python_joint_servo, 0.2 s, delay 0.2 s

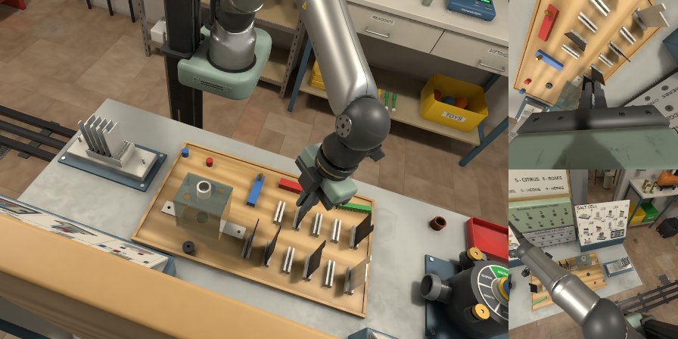R joints 55 40 -1 69 -9 70 -96, 368 -538 205, -12 -10 -99, 69 -73 -1, 4. Torso joints 576. Base. Camera 296 -895 757, -7 59 -81, 95 28 13
arm.servo_j([0.958, 0.704, -0.018, 1.211, -0.152, 1.216, -1.678])
arm.gripper.move(0.004)
torso.move(0.576)
base.move(0.000, 0.000, 0.000)

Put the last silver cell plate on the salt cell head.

arm.servo_j([0.902, 0.858, 0.079, 0.948, -0.234, 1.255, -2.000])
arm.gripper.move(0.007)
